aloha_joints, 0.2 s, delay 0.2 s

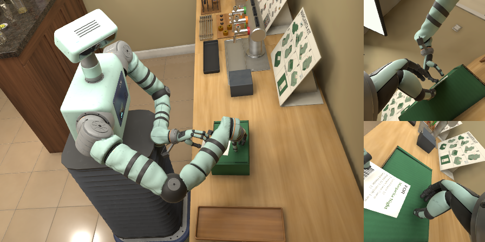R joints 60 41 -52 90 91 -77 15, 522 -84 89, -6 -11 -99, 50 86 -12, 29, tips 12 18 105, 18 60 105, 3 60 105. L joints 29 14 -78 108 -41 -94 115, 389 -60 97, 83 -17 -52, -52 5 -85, 32, tips 14 -14 103, 18 -58 105, 4 -59 105. Torso joints 257. Base. Camera 511 -917 1116, -16 69 -71, 98 4 -18
[0.513, 0.250, -1.354, 1.881, -0.718, -1.643, 2.015, 0.40, 0.014, -0.014, 0.103, 0.018, -0.058, 0.105, 0.004, -0.059, 0.105, 1.055, 0.711, -0.905, 1.579, 1.595, -1.350, 0.266, 0.36, 0.012, 0.018, 0.105, 0.018, 0.060, 0.105, 0.003, 0.060, 0.105, 0.257, 0.000, 0.000, 0.000]

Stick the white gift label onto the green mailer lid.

[0.614, 0.430, -1.420, 2.000, -0.547, -1.435, 1.931, 0.38, 0.013, -0.016, 0.104, 0.018, -0.058, 0.105, 0.004, -0.059, 0.105, 1.054, 0.704, -0.913, 1.561, 1.594, -1.355, 0.261, 0.46, 0.012, 0.018, 0.105, 0.017, 0.070, 0.106, 0.003, 0.065, 0.107, 0.256, 0.000, 0.000, 0.000]
